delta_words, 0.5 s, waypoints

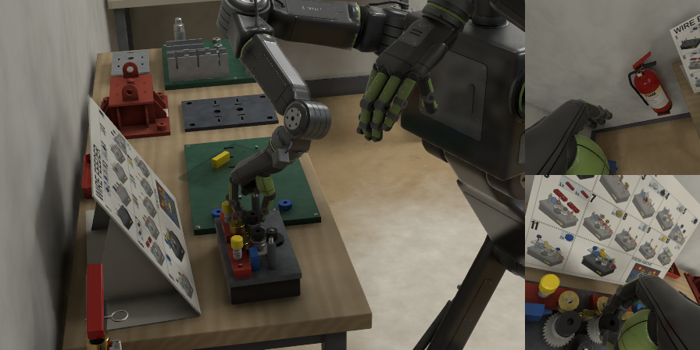R -50 802 1340, 1 100 0, -95 1 30, 16, tips 14 32 124, 24 62 125, 6 64 125, -10 40 62, -21 40 55. L 169 488 1065, 0 100 0, 85 0 53, 96, tips 15 12 123, 21 -106 124, 4 -106 125, -13 -107 122, -28 -104 102. Base. Camera 1766, -2 47 88, 100 4 0

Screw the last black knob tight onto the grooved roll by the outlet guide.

R left 3 away 2 cw 66 tipright 1 close 13t502509498i499497499m500494498r500501496l500501496 L right 0 B500500500
